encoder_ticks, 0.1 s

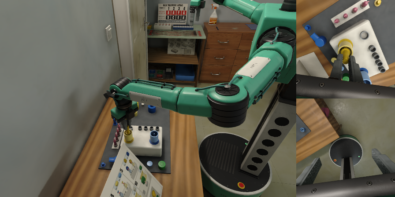R joints 103 29 -75 106 -72 106 -99, 495 -80 475, 0 0 -100, 0 -100 0, 110. L joints 75 76 -85 81 88 -79 -11, 554 622 180, 0 0 -100, -27 -96 0, 14. Torso joints 727. Base. Camera 197 1049 764, 39 -68 -62, -88 -48 -2
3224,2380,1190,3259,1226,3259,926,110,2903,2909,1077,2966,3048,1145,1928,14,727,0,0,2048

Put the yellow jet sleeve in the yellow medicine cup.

3224,2380,1190,3259,1226,3259,926,110,2894,2905,1064,2960,3049,1168,1927,9,727,0,0,2048
